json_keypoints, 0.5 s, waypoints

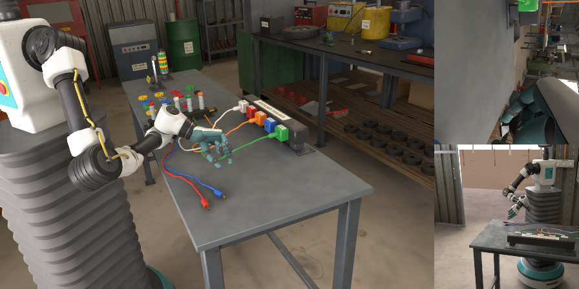R 251 -499 956, -28 -70 -66, 93 -38 0, 13, tips 15 27 124, 15 67 125, 7 43 74, -10 40 66, -22 39 60. Base. Camera -476 -1048 1474, 70 55 -44, 58 -81 -9
{"arm": {"points": [284.6, -415.6, 1034.9, 235.3, -492.7, 955.6, 266.3, -505.3, 955.6], "thumb": [15.3, 26.6, 124.2], "index": [15.2, 66.9, 125.5], "middle": [6.6, 43.3, 73.8], "ring": [-10.0, 40.3, 65.9], "little": [-21.6, 38.7, 59.7]}, "base": [0.0, 0.0, 0.000]}

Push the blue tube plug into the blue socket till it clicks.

{"arm": {"points": [245.5, -439.4, 994.3, 186.0, -509.9, 915.9, 214.8, -526.4, 915.8], "thumb": [15.1, 26.5, 124.2], "index": [15.1, 66.6, 125.5], "middle": [6.6, 43.3, 74.0], "ring": [-10.1, 39.7, 65.4], "little": [-21.3, 38.6, 59.7]}, "base": [0.1, 0.1, 0.000]}
